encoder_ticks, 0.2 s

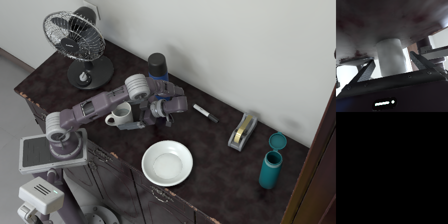R joints -1 62 19 85 17 91 -151, 342 127 58, -86 28 -42, -31 -95 0, 110. Camera 454 -939 1556, 3 57 -82, 99 -15 -6
2033,2748,2263,3016,2245,3086,327,110

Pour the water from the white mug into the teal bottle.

2027,2747,2263,3054,2247,3044,320,70
